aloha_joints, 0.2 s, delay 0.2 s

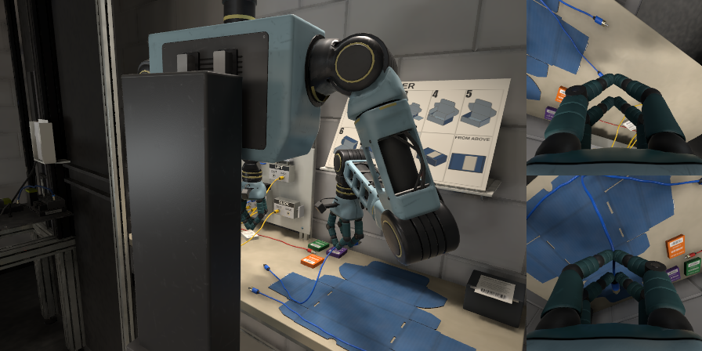R joints -7 27 -30 128 19 -102 -14, 316 -152 170, 7 4 -100, 58 81 7, 0, tips 19 -7 130, 19 5 129, -19 8 130, -19 -7 130. L joints 20 42 -60 127 37 -96 -3, 295 127 172, 1 0 -100, -34 94 0, 0, tips 18 5 131, 19 -6 132, -19 -6 130, -19 5 130. Torso joints 934. Base. Camera -488 -395 520, 83 51 -21, 53 -85 2
[0.345, 0.735, -1.046, 2.213, 0.652, -1.682, -0.057, 0.00, 0.018, 0.005, 0.131, 0.019, -0.006, 0.132, -0.019, -0.006, 0.130, -0.019, 0.005, 0.130, -0.119, 0.469, -0.517, 2.226, 0.331, -1.776, -0.240, 0.00, 0.019, -0.007, 0.130, 0.019, 0.005, 0.129, -0.019, 0.008, 0.130, -0.019, -0.007, 0.130, 0.934, 0.000, 0.000, 0.000]

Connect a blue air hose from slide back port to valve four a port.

[0.357, 1.060, -1.025, 2.358, 0.806, -1.536, -0.532, 0.00, 0.018, -0.011, 0.122, 0.019, 0.019, 0.116, -0.019, 0.016, 0.117, -0.019, -0.017, 0.117, 0.161, 0.277, -0.814, 2.057, 0.335, -1.821, -0.460, 0.00, 0.019, 0.006, 0.123, 0.019, -0.014, 0.119, -0.019, -0.014, 0.118, -0.019, 0.013, 0.118, 0.934, 0.000, 0.000, 0.000]
